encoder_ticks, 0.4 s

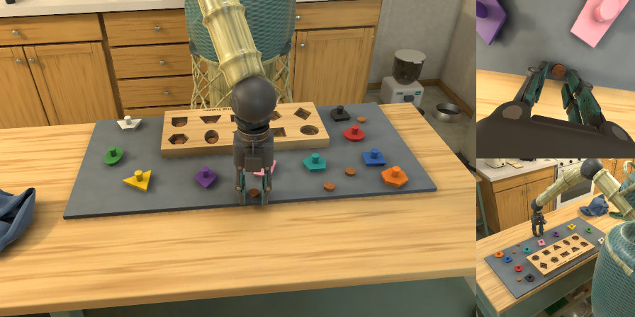R joints 123 -11 18 81 -13 -43 30, 828 50 35, 0 0 -100, 2 100 0, 36. Torso joints 643. Base. Camera 1520 51 645, -80 -4 -60, -3 100 -2
3452,1925,2253,2967,1895,1553,2389,36,643,0,0,2048

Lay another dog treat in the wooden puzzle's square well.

3452,1925,2253,2966,1895,1553,2389,14,643,0,0,2048
